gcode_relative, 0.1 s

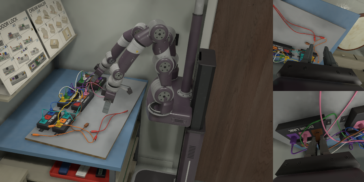R 557 -229 80, 54 -6 -84, 11 99 -1, 15. L 331 263 202, 24 2 -97, -9 100 0, 36. Base. Camera -17 1504 1074, 13 -85 -51, -98 -19 6

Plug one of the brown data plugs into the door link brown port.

T1 G91 G1 X-0.4 Y0.3 Z-1.3 A0.0 B0.0 C0.0 S5.0
